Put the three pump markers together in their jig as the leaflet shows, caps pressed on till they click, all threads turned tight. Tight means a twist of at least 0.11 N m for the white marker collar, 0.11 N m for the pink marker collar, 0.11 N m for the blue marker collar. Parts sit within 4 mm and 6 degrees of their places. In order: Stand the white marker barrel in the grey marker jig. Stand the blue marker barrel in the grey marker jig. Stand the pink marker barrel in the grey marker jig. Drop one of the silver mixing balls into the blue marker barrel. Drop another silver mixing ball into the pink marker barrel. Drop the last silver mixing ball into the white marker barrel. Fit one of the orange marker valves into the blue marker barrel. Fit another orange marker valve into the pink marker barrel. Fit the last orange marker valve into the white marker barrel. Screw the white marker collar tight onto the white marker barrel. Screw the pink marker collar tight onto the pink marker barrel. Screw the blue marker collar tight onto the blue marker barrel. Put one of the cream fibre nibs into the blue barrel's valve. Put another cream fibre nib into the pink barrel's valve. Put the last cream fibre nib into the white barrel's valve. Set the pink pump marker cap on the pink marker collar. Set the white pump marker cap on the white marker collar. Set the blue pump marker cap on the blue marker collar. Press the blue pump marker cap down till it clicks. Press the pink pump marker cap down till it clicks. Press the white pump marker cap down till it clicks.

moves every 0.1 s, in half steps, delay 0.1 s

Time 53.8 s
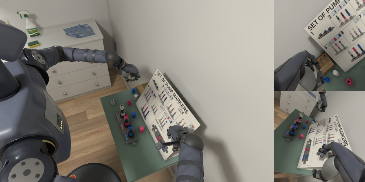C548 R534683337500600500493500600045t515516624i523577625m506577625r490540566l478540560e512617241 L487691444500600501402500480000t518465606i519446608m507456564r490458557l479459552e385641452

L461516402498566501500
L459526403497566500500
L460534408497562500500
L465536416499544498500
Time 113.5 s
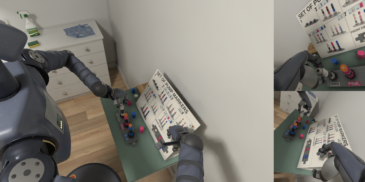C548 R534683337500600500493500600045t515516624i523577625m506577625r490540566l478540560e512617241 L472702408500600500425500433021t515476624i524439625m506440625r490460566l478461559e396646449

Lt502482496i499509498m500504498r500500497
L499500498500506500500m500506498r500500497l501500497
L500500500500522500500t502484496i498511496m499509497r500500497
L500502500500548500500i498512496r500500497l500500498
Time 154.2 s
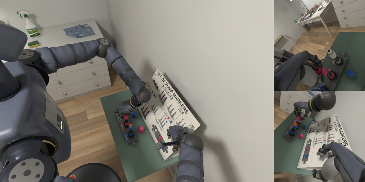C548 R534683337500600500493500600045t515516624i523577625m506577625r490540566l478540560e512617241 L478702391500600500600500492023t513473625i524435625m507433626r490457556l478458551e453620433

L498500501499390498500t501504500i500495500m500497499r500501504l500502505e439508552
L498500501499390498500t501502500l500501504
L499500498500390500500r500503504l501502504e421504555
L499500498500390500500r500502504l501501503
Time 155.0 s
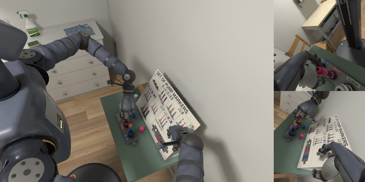C548 R534683337500600500493500600045t515516624i523577625m506577625r490540566l478540560e512617241 L479703391499600501498499600035t515478625i524428625m507428625r490461564l479462558e423621454

L500498497499432498500r500499501
L500500497499440498500e472498508
L500500497500442500500e456530507
L497500497498438501500e443562498
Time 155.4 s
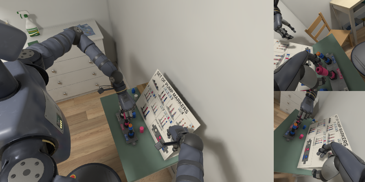C548 R534683337500600500493500600045t515516624i523577625m506577625r490540566l478540560e512617241 L479702391500600501444499583035t515478625i524428625m507428625r490460566l479461559e415617458

L498500501500434500500e441572493
L500500503502430499500
L501500502502420499500
L504500502502410499500
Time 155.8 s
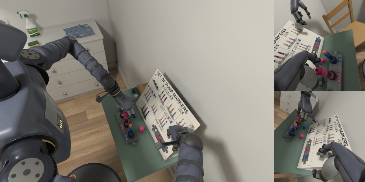C548 R534683337500600500493500600045t515516624i523577625m506577625r490540566l478540560e512617241 L478703390499600500412499547035t515478625i524428625m507428625r490460566l479461559e403630456

L504500502502400499500
L503500500502392499500e534580450
L500500500502402499500
L500500497502422499500
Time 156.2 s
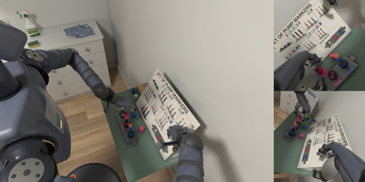C548 R534683337500600500493500600045t515516624i523577625m506577625r490540566l478540560e512617241 L479702391500600500403500475035t515478625i524428625m507428625r490460566l479461559e405646449

L499500498501452502500
L499500498501480502500
hold
hold
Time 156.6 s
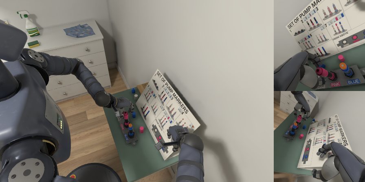C548 R534683337500600500493500600045t515516624i523577625m506577625r490540566l478540560e512617241 L479702391501600500420500440035t515478625i524428625m507428625r490460566l479461559e410655441

Lt500498500
Lt500494500i500505500m500505500
hold
Lt500495500i500505500m500505500
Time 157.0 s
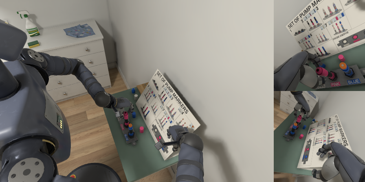C548 R534683337500600500493500600045t515516624i523577625m506577625r490540566l478540560e512617241 L479702391500600500420500440032t515476625i524429625m507429625r490460566l479461559e410655441

L500500500t500495500i500505500m500505500
Lt500495500i500505500m500505500
Lt500500499i500505500m499500500
Lt500497499i499501500m500501500
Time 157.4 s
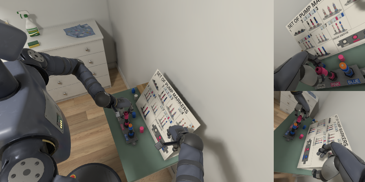C548 R534683337500600500493500600045t515516624i523577625m506577625r490540566l478540560e512617241 L479702391500600500420500440021t515471625i524436625m507435626r490460566l479461559e410655441

Lt501488497i499503499m500505498r500500499l500500499
Lt502480495i499507498m500508497r500500497l500500497
Lt502483495l501500497
L500500500500512500500i499508497m499508497r500500497
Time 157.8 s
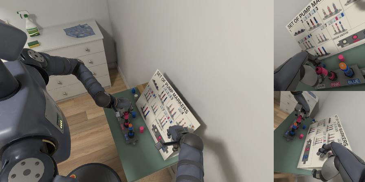C548 R534683337500600500493500600045t515516624i523577625m506577625r490540566l478540560e512617241 L479702391500600500420500440019t515470624i524436626m507435625r490460564l479461558e410655441

L500500500500530500500t501484495m499509497r500500497l501499498
L500500500500556500500l500500498e475452542
L500500500498586501500i498508498r500500497l500500498
L498500501498604501500t501482494m500509496l500500498
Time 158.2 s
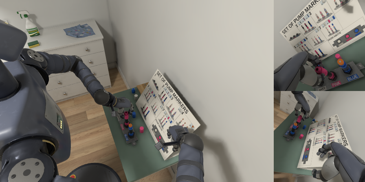C548 R534683337500600500493500600045t515516624i523577625m506577625r490540566l478540560e512617241 L479702390500600500408500460018t515469624i524437625m506436625r491460561l479460555e407650446

L498502501498606501500t501480493i498510497m500510496r500499497l500499498
L500502500498598501500t501479493m500511496l500499498e496428535
L500500500497582500500
L500500500497572500500r499499499l500499499e531436518
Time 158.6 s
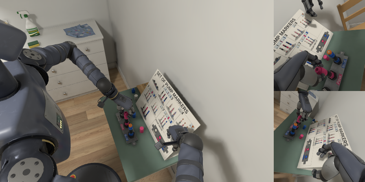C548 R534683337501600500493500600045t515516624i523577625m506577625r490540566l478540560e512617241 L478703390499600501406499535017t515469624i524437625m506436625r491459558l479459552e403634455

L500500500499568498500r499499499l500499499
L501500502500564500500
L501500502500562500500
L501500502500564500500r500499499
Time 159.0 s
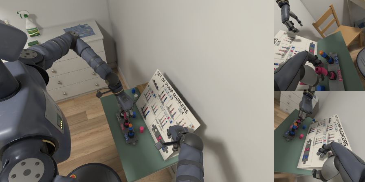C548 R534683337500600500493500600045t515516624i523577625m506577625r490540566l478540560e512617241 L478702390500600500436499577017t515469624i524437625m506436625r490458557l478458551e410622458

L500500500498572501500e543496489
L499500498498580501500
L499500498500586500500
L499500498500598500500e570512469
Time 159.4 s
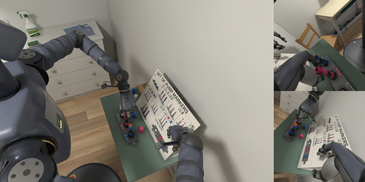C548 R534683337501600500493500600045t515516624i523577625m506577625r490540566l478540560e512617241 L479702391499600500484500599017t515469624i524437625m506436625r490457556l478458551e419621455

L500500500498606501500
L502500499500610500500e587504451
L502500499500610500500
L500500500501610502500e581492444
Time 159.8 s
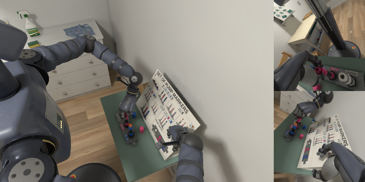C548 R534683337500600500493500600045t515516624i523577625m506577625r490540566l478540560e512617241 L478703390500600500557500582017t515469624i524437625m506436625r490457556l478458551e435623447

L498500501503610500500
L498500501502610499500
L500500500502604499500e550484454
L501500502502586499500
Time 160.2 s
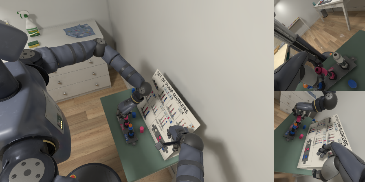C548 R534683337500600500493500600045t515516624i523577625m506577625r490540566l478540560e512617241 L478703390499600499599501513017t515469624i524437625m506436625r490457556l478458551e450622436

L501500502502562499500
L498500501500532500500
hold
hold
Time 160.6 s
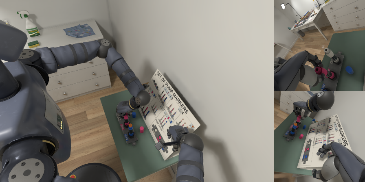C548 R534683337500600500493500600045t515516624i523577625m506577625r490540566l478540560e512617241 L478703391500600500594500467017t515469624i524437625m506436625r490457556l478458551e455620431

L500500500t500479493
hold
Lt500486496i499507498m500507497
Lt500497499i500502499m500502499
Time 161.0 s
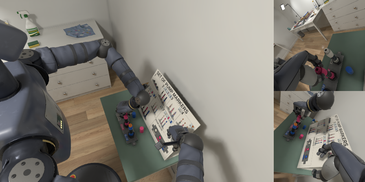C548 R534683337500600500493500600045t515516624i523577625m506577625r490540566l478540560e512617241 L478703391500600500594500466017t515469624i524437625m506436625r490457556l478458551e455620431

L500500500502494499500t500501500i500499500m500499500
L500500500502484499500t501502500i500497500m500498500
L500500500500466500500t501503500i500496500m500496500
L500500500500432500500t500505500i500495500m500495500r500500501l500500501e475510524
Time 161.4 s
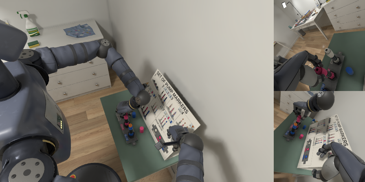C548 R534683337500600500493500600045t515516624i523577625m506577625r490540566l478540560e512617241 L478703391500600501596500472022t515472625i524435625m506434626r490457556l478458551e455620431

L498500501500404500500t500506500i500494500m500495500r500500503l500502504
L498500501500392500500r500501503l500501503e447512548
L498502501499390498500r500502506l501502505
L499500498499388498500t500501500r500501504l500500503e425504557
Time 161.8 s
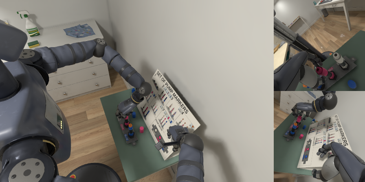C548 R534683337500600500493500600045t515516624i523577625m506577625r490540566l478540560e512617241 L478703391500600501594500535033t515477625i524429625m506429625r490458559l478460554e447623438

L499500498499388498500r500500504l500500503
L499498498499390498500r500500502l500500502e415496552
L499500498499390498500r500500502
L500500500500390500500r500500502l501500501
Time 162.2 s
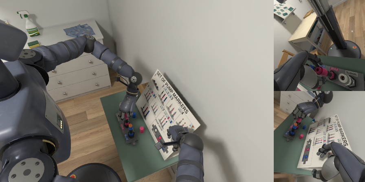C548 R534683337500600500493500600045t515516624i523577625m506577625r490540566l478540560e512617241 L478703390499600501536500593035t515478625i524428625m506428625r490459564l478460558e430623450

L502498499499396498500l501500501e437470531
L502498499500414497500r500501501
L500498497500432497500r500501501l500501501
L497500497500440500500e464510507
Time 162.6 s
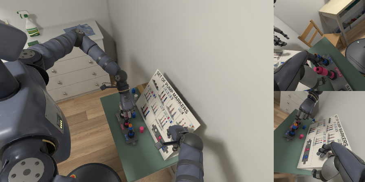C548 R534683337500600500493500600045t515516624i523577625m506577625r490540566l478540560e512617241 L479703391499600501462499592035t515478625i524428625m506428625r490459566l479460559e417618457

L497500497498440501500e447544503
L499500498500434500500e438570495
L500500503502430499500
L503500503502426499500
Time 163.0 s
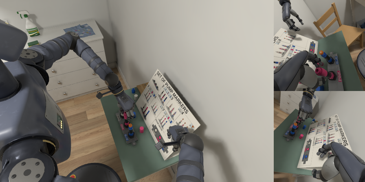C548 R534683337500600500493500600045t515516624i523577625m506577625r490540566l478540560e512617241 L478703390499600500424499565035t515478625i524428625m506428625r490460566l478461560e407626457

L504500502502416499500
L503500500502406499500
L503500500502396499500
L501500502502394499500
